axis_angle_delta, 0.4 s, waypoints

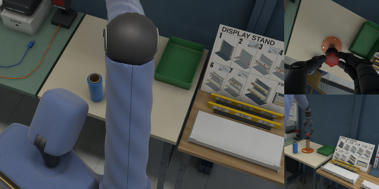R 610 204 225, 0 0 -100, 63 -77 0, 32, tips 0 -27 176, 15 26 177, -15 29 178. Camera -167 -453 1445, 44 31 -84, 61 -79 2

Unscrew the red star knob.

position: -0.1 0.1 0.1; rotation: 0.01 0.01 1.00 44.5; gripper: 3.3; thumb: 0.0 -0.1 0.0; index: 0.0 0.1 0.0; middle: 0.0 0.1 0.0
